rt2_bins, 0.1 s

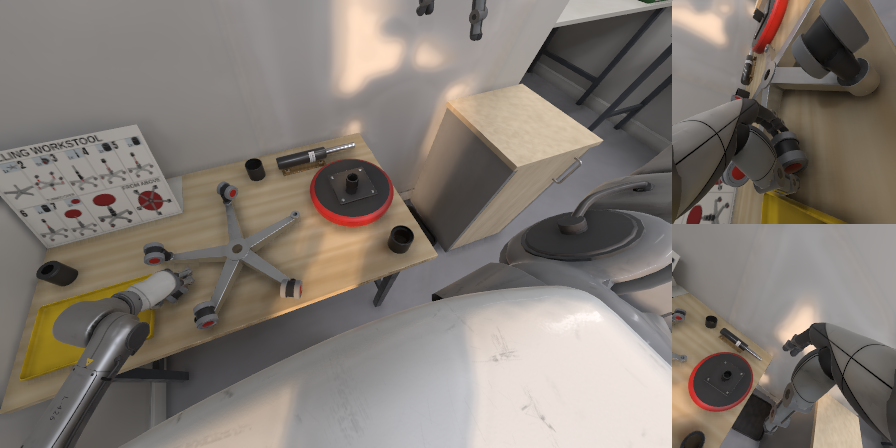R 507 -416 1249, 0 0 -100, 100 0 0, 104, tips 9 -10 133, 26 112 135, 7 113 135, -11 43 72. L 511 296 712, 35 19 -92, -46 89 1, 67, tips 12 -9 134, 26 -93 135, 7 -93 136, -11 -43 71. Base. Head -25 57. Camera 117 -30 1413, 49 -23 -84, -42 -91 0

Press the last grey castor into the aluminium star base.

0 128 128 128 128 128 128 0 128 128 128 128 128 128 128 128 128 128 128 128 128 128 128 134 116 128 89 128 128 128 128 128 128 128 128 128 128 128 128 128 128 128 128 128
